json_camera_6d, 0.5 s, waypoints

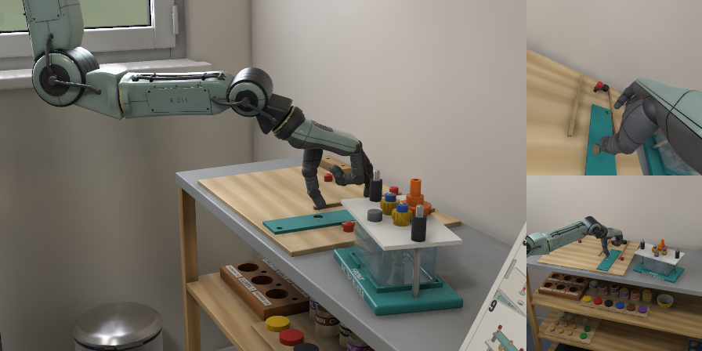R 149 36 1375, 22 93 28, 97 -22 -4, 46, tips 20 11 148, 20 101 150, 8 53 90, -13 48 80. Camera 477, -1 -96 -28
{"arm": {"position": [0.149, 0.036, 1.375], "rotation": [-0.024, -0.280, 0.960, 0.974, -0.222, -0.040], "gripper": 0.046, "thumb": [0.020, 0.011, 0.148], "index": [0.020, 0.101, 0.150], "middle": [0.008, 0.053, 0.090], "ring": [-0.013, 0.048, 0.080]}}

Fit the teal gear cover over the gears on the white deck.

{"arm": {"position": [0.140, 0.053, 1.377], "rotation": [-0.024, -0.279, 0.960, 0.974, -0.223, -0.041], "gripper": 0.046, "thumb": [0.020, 0.011, 0.148], "index": [0.020, 0.101, 0.150], "middle": [0.008, 0.053, 0.089], "ring": [-0.013, 0.048, 0.080]}}
